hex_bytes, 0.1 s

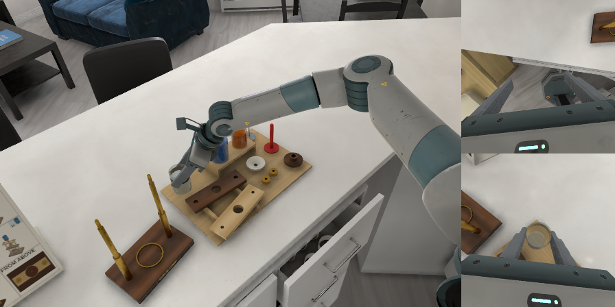R -203 754 693, -57 82 6, 10 0 99, 57. L -373 553 85, 0 100 0, 54 0 84, 128. Base. Camera 829, -5 70 71, 100 7 0

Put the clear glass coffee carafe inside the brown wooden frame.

7E27277587D780383C958800800800800800800000800800800
